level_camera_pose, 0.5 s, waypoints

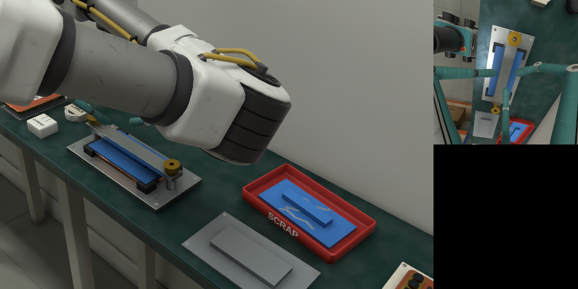R -150 546 795, -1 100 1, 84 0 54, 43, tips 0 -28 168, 25 14 168, -24 14 167. Base. Camera 623, 3 58 81, 100 -6 0
R462636449499600501584500554043t500500500i500500500m500500500 B500500500

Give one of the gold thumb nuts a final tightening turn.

R486639428500600500506500600043
